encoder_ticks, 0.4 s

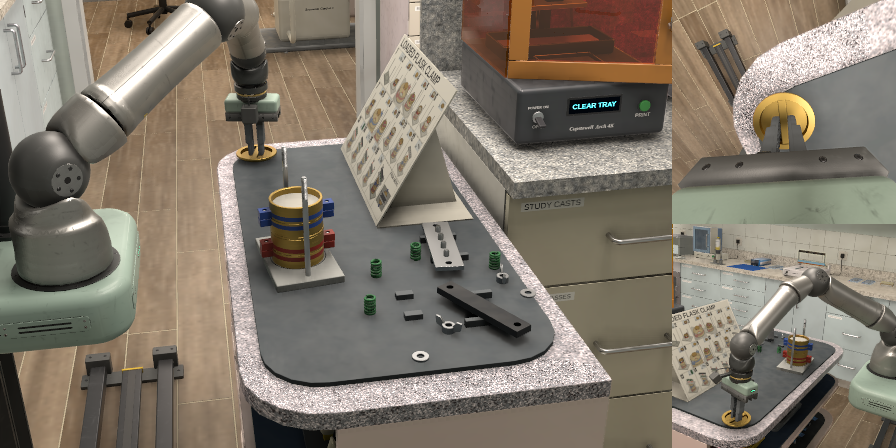R joints -35 59 42 76 -42 58 8, 375 547 27, 2 5 -100, 97 -25 0, 10. Torso joints 480. Base. Camera 283 -1300 741, 13 89 -44, 99 -15 -3
1654,2719,2526,2910,1572,2705,2137,10,480,0,0,2048

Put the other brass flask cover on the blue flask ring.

1698,2627,2540,2954,1623,2741,2192,0,480,0,0,2048
